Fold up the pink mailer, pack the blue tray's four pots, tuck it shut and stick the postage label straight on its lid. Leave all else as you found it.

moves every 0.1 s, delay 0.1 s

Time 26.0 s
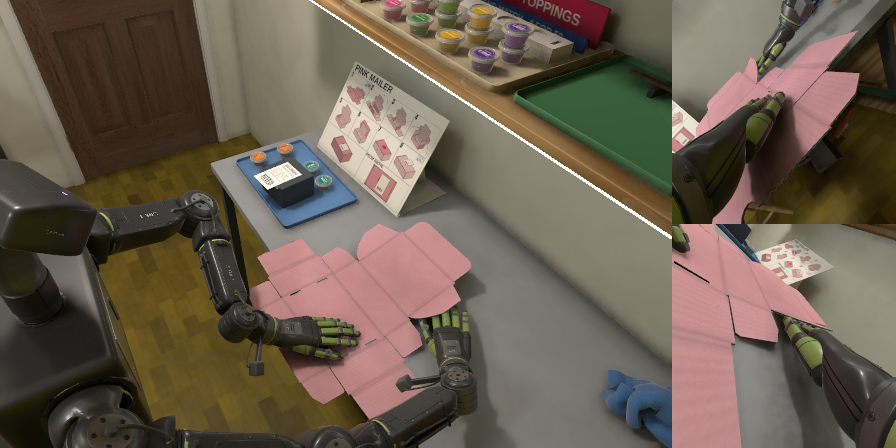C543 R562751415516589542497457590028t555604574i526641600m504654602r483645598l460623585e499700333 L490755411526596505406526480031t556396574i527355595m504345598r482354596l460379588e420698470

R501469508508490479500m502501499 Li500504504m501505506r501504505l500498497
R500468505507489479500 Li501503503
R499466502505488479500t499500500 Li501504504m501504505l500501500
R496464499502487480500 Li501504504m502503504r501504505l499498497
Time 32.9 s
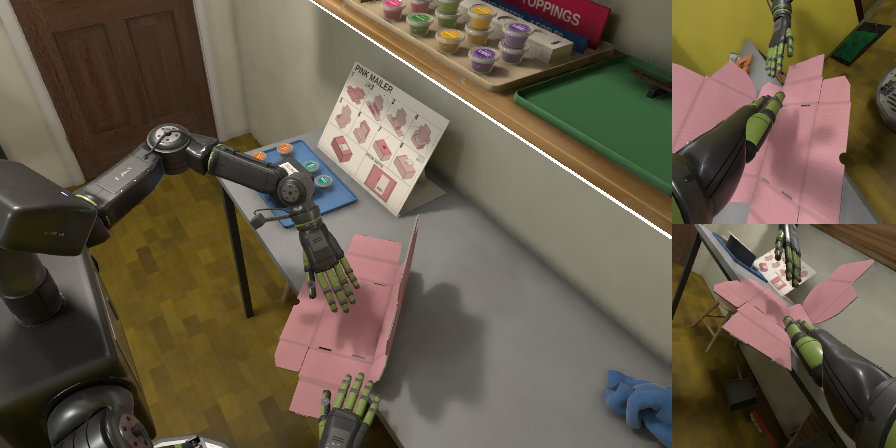C543 R505745363513591539528459587030t555604574i527643597m504654602r483645598l460623585e474681257 L494722440511599506455500589029t556396574i527357597m505347602r483358602l461380588e411662483

Lt516559536i496526521m499524517r502512509l503503503
Lt484582545i496526519m499539519r504526517l506508508
Lt443583532i497524514m500528512r504525515l508508507
Lt446558513i498514507m500517506r502520509l507509507
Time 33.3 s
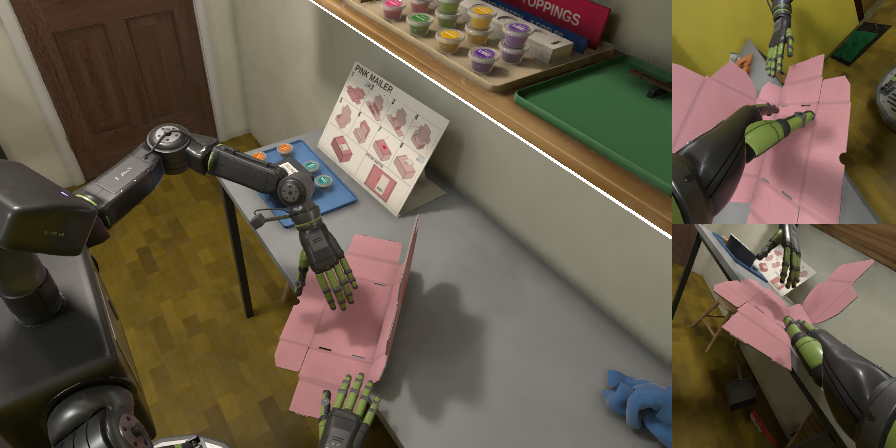C543 R505745363513591539528459587030t555604574i527643597m504654602r483645598l460623585e474681257 L494722440511599506455500589061t573453611i523380617m504373620r485371612l464385594e411662483

Lt470528500m500509501r501512505l505507505
Lt488512497
L501500500t493497500i500505502m500508500r500508501l501506504
L515507499499503501500t495495500
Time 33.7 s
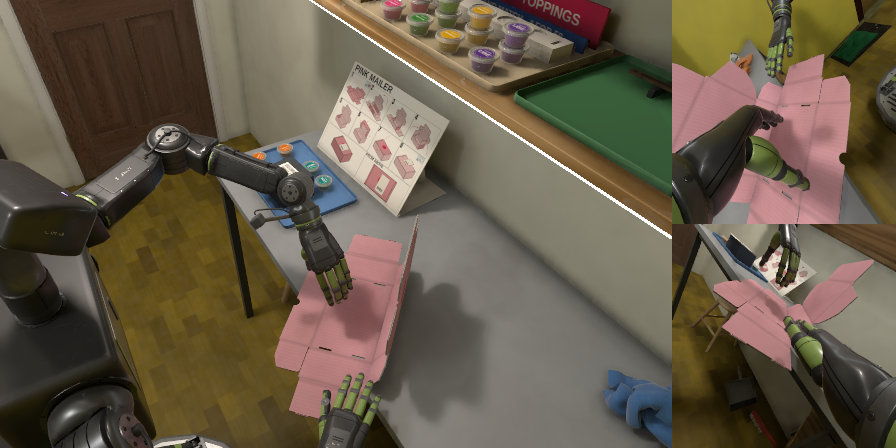C543 R505745363513591539528459587030t555604574i527643597m504654602r483645598l460623585e474681257 L494722440511599506455500589096t518510624i521394624m504394625r488393622l471395602e411662483

L530516497498507502500t498494500i500504501m500505500
L538522496497509502500i500504500m500504500r500504500l501503502
L539522497497509501500i500504500m500504500r500505500l501504502
L529519497498506501500t500498500i500499500m500500499
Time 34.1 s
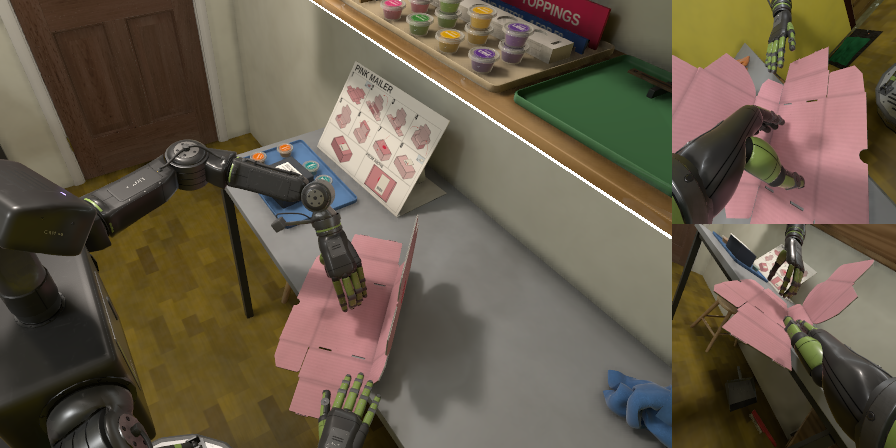C543 R505745363513591539528459587030t555604574i527643597m504654602r483645598l460623585e474682257 L505728440509600502463501593088t515503624i521400626m504400625r487399622l472400605e423669475

L518517498499504501500t500494501i500501501m500501500
R497499500500500500500 L508515500t500501500i500503500m500502500
L501514501t500502500
L499513502i500501499
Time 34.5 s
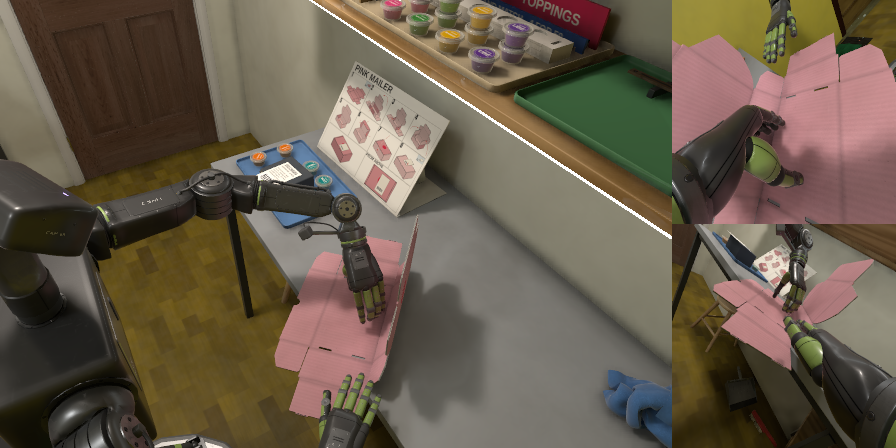C543 R505745363513591539528459587030t555604574i527643597m504654602r483645598l460623585e474681257 L515737438507600499470503595082t515500625i521403626m504402625r487403622l473403606e435677463

L499513500e502504496
L496508500501495499500
L492506501500490500500
L489505501499487500500
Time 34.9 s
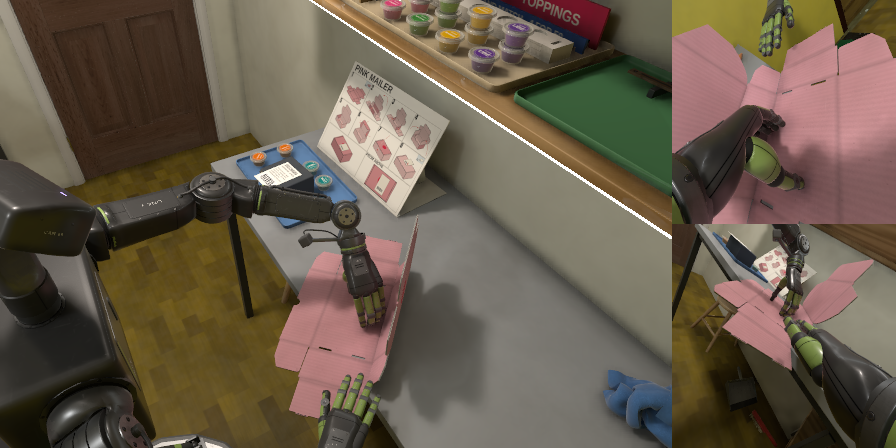C543 R505745363513591539528459587030t555604574i527643597m504654602r483645598l460623585e474682257 L514741438508600502465501594085t511504624i521404625m504403625r487403622l473403606e432678465

L488505500499486500500t506498501
L487505500499486500500t508498501
L486505499499487501500t509497501m500502500
L486505499499487501500t510497501
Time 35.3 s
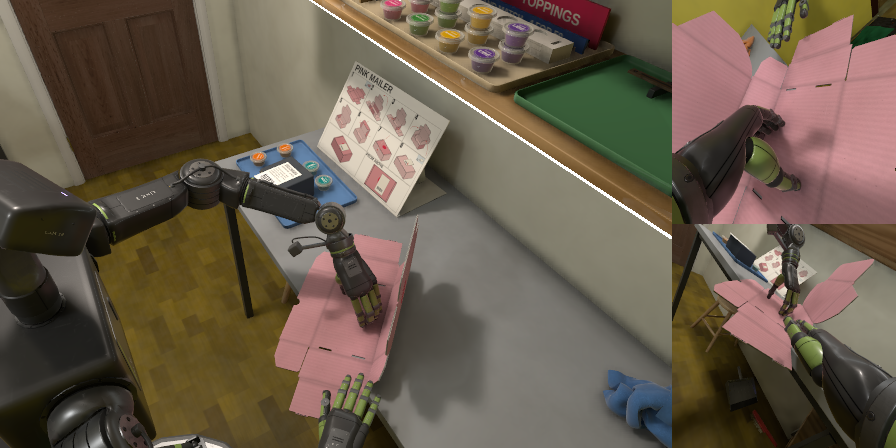C543 R505745363513591539528459587030t555604574i527643597m504654602r483645598l460623585e474682257 L511741438508600503449502586086t509504624i521403625m504402625r487403622l473403606e427675472

L487505499499486500500t511497501e487488512
L487505498499486500500t511497501e491485509
L487505498499486501500t511497501
L486506498499486501500t511497501
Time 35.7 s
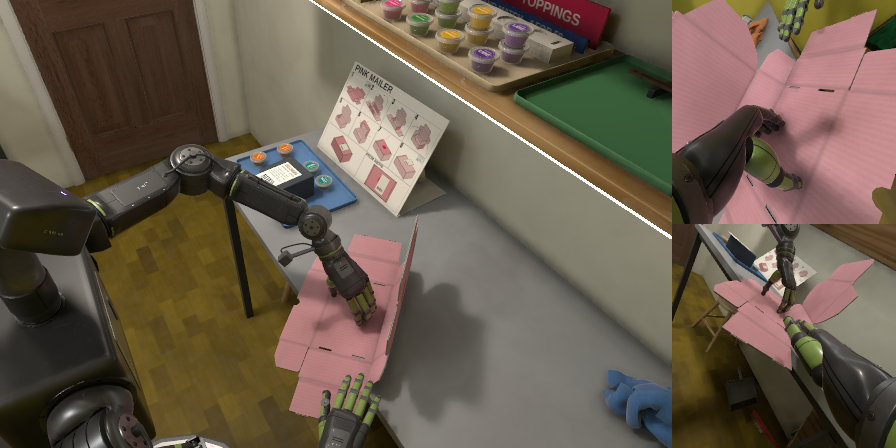C543 R505745363513591539528459587030t555604574i527643597m504654602r483645598l460623585e474682257 L507741437508600505432502573085t514503624i521403625m504404625r487403622l473403606e422667477

L486506498499486500500
L487506498499486500500i500502501
L487506498499486500500
L486506497499486500500t510499500m500499500e502476494
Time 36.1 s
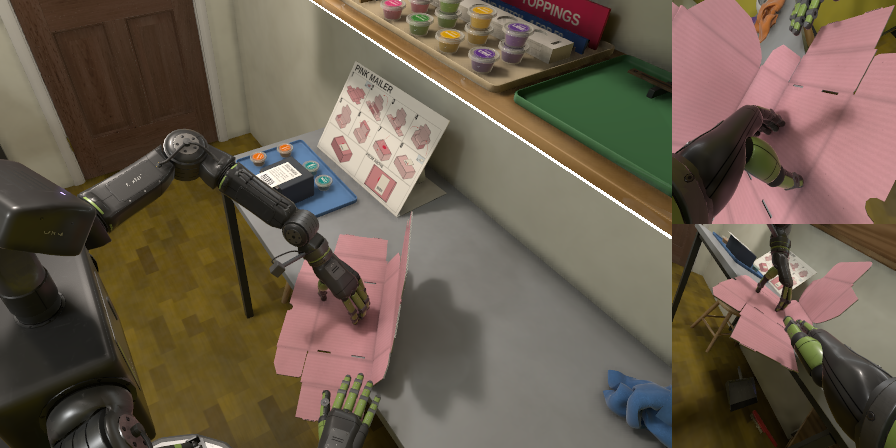C543 R505745363513591539528459587030t555604574i527643597m504654602r483645598l460623585e474682257 L503741436507600506420502560083t514502624i521403625m504404625r487403622l473403606e421660477

L487506498499486500500e500486497
L490506499498490500500t510499501i499502500e499493499
L494506500e501499499
Li499500499e501503500
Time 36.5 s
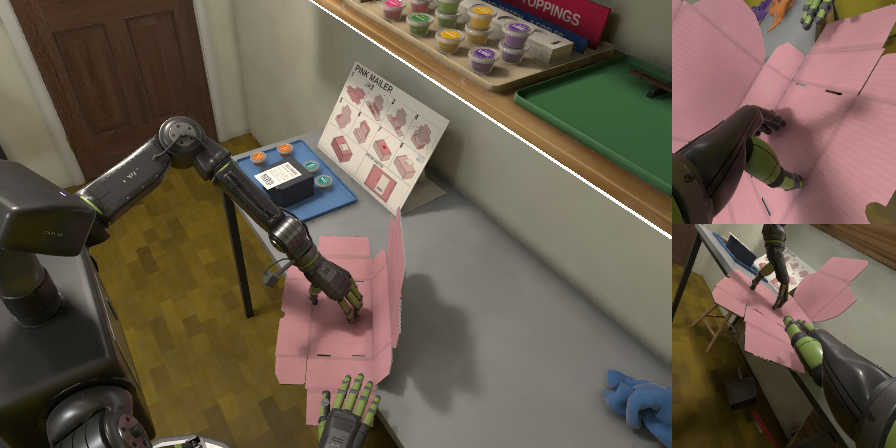C543 R505745363513591539528459587030t555604574i527643597m504654602r483645598l460623585e474682257 L500740435507600506411503546083t514502624i521404626m504403625r487403622l473403606e421652475

Lt512499500
L496505500499499500500t512505500i500493500m500495500r500495500l499496498
L496497501t513511498i501490499m500490500r500493500l499492496e495507506
L497487503t511512497i501492498r500493500e489505510
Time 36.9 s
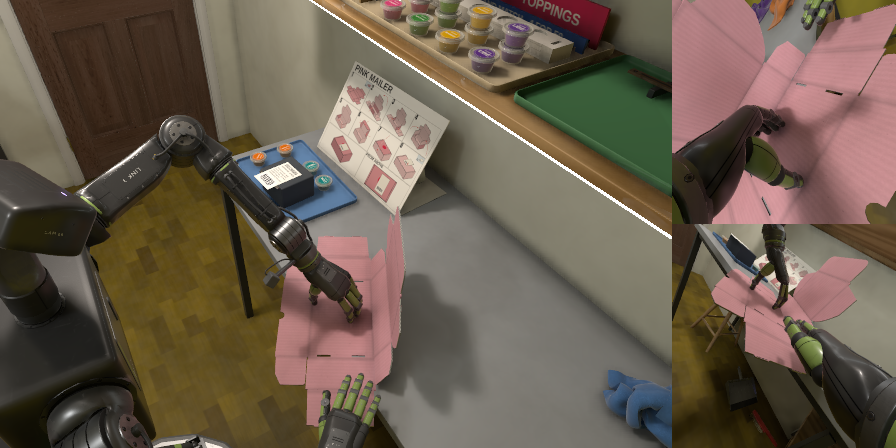C543 R505745363513591539528459587030t555604574i527643597m504654602r483645598l460623585e474682257 L499741435505600506411502546086t515503625i521402626m504402625r487402622l472402606e421651474

L501481517499496500500t502508498r500495500e484509514
L503482532499493502500t492502500e483508514
L503486542499491503500t490499501i500496499
L505487546500491503500
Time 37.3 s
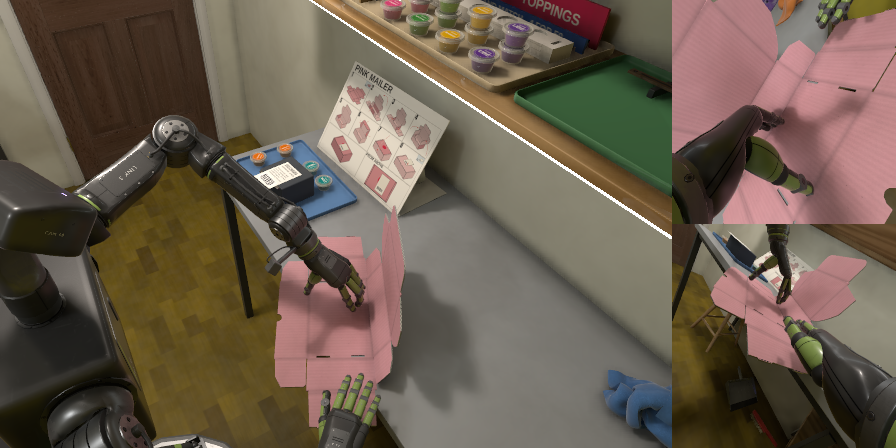C543 R505745363513591539528459587030t555604574i527643597m504654602r483645598l460623585e474681257 L500734445503600506408500539096t520514623i521398625m504394625r487394622l472395602e414654481

L506489546500491503500
L505489546500491503500
L505488547501491503500
L506488547501491503500e502501499
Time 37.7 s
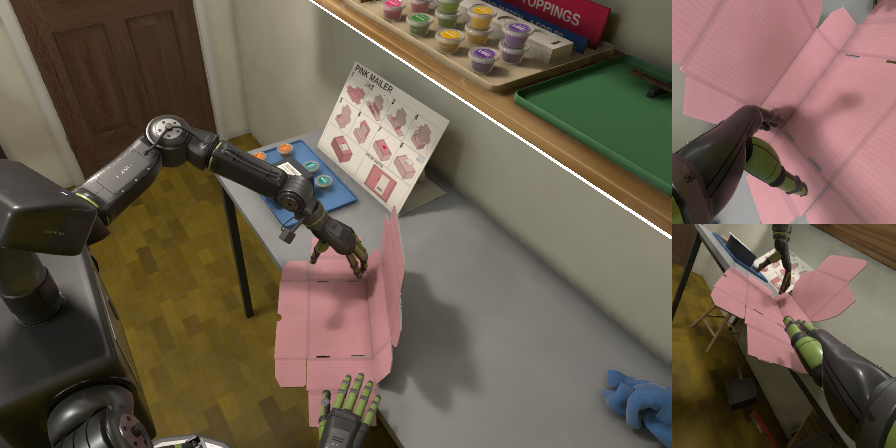C543 R505745363513591539528459587030t555604574i527643597m504654602r483645598l460623585e474681257 L502729465497600506404495526096t516512623i521394624m504394625r487393622l472395602e411657483

L510492544501490504500e510502494
L516497540501489504500e520508489
L523509527500489504500e530514481
L527520512501490503500e537520475
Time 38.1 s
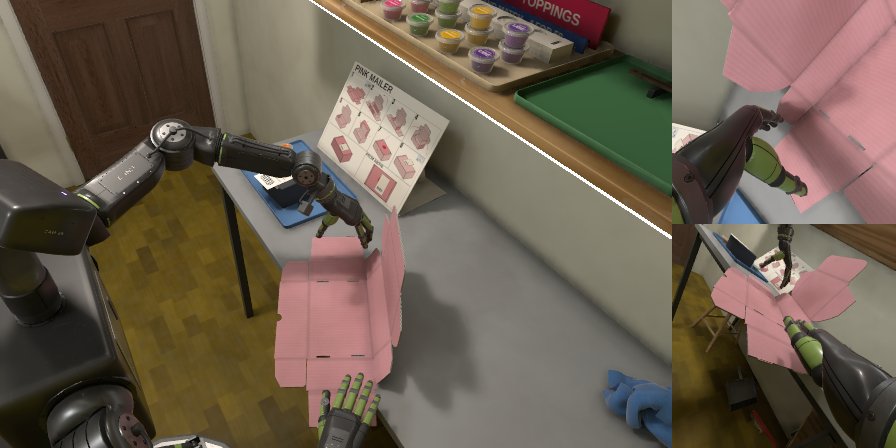C543 R505745363513591539528459587030t555604574i527643597m504654602r483645598l460623585e474681257 L507727482491599506401490512096t516513623i521394624m504394625r487393622l472395602e415658480

L518522503501493502500
L503519500
L491515500
L484512499
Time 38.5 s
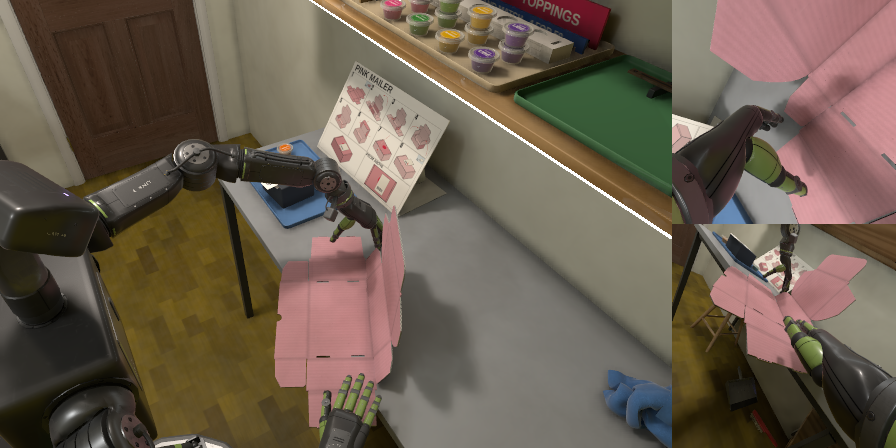C543 R505745363513591539528459587030t555604574i527643597m504654602r483645598l460623585e474681257 L514737486486599505401486502096t516513623i521394624m504394625r487393622l472395602e424666475

L479506499501496500500
L475502499501491500500
L472500498500488500500
L471500497500487500500e480485512
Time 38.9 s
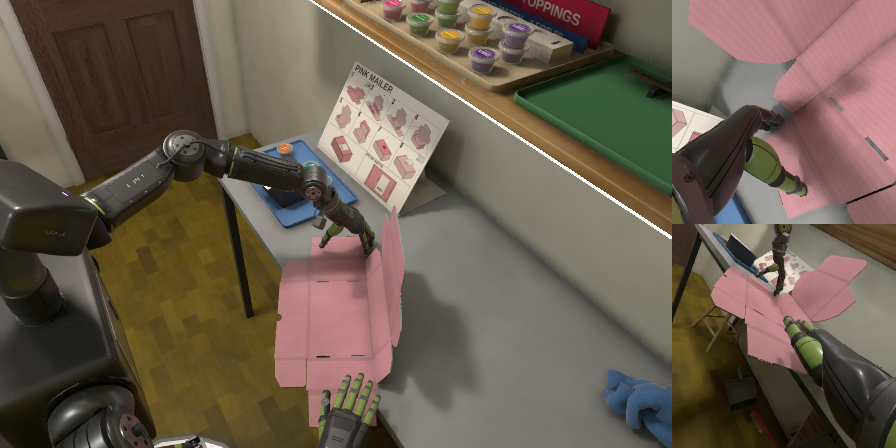C543 R505745363513591539528459587030t555604574i527643597m504654602r483645598l460623585e474681257 L504739485486599505401487493096t516513623i521394624m504392625r487393622l472395602e416659480

L472500496500487500500m500502501e479492512
L472500496500487500500e480496511
L472500494500486501500e480499510
L472500493500486501500e482501509
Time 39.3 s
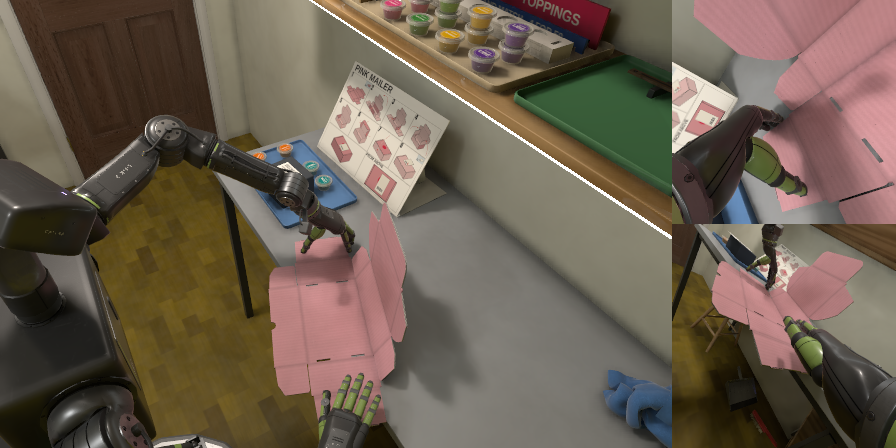C543 R505745363513591539528459587030t555604574i527643597m504654602r483645598l460623585e474682257 L492739483486599502404487474096t515513623i521394624m504393625r487393622l472395602e406656485

L473500492500487500500e483501508
L474500492500488500500m500502500e485498506
L483499494499492501500
hold
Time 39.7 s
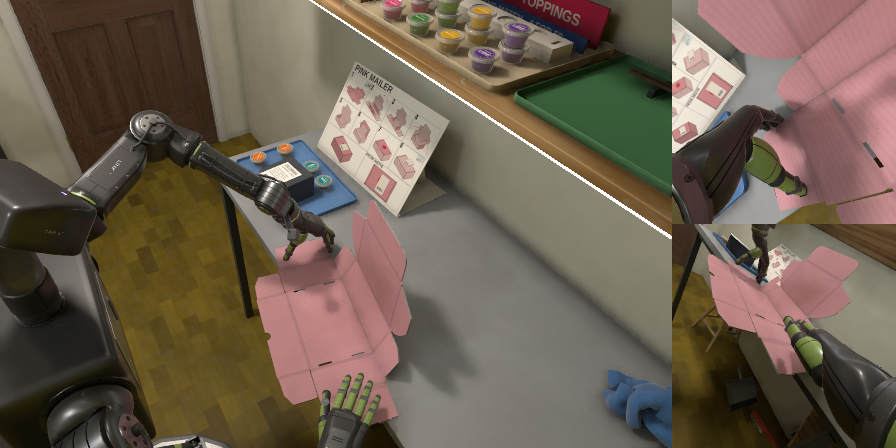C543 R505745363513591539528459587030t555604574i527643597m504654602r483645598l460623585e474681257 L482740479487599500410488458096t515513623i521394624m504393625r487393622l472395602e400656488

hold
hold
L499500500500500500500
hold
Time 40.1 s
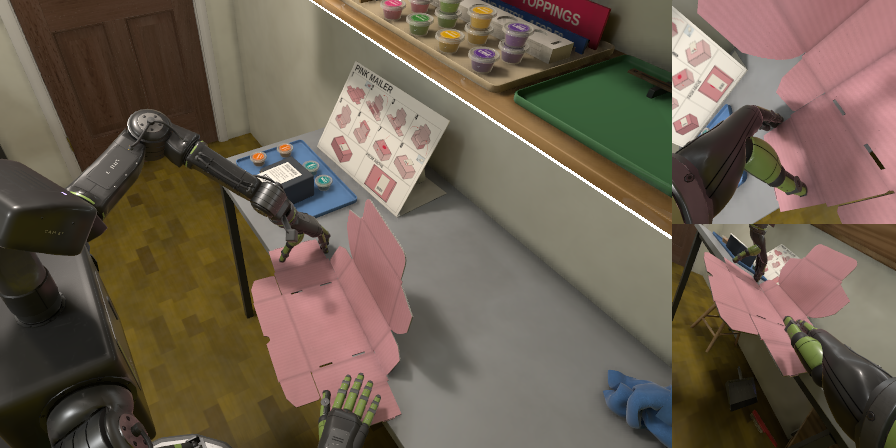C543 R505745363513591539528459587030t555604574i527643597m504654602r483645598l460623585e474681257 L481739478486599498411487456096t515513623i521394624m504395625r487393622l472395602e399656488

hold
hold
Lm500499500
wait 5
Lm500498500
hold
Lm501498501
hold
hold
L499500500m500498500
hold
hold
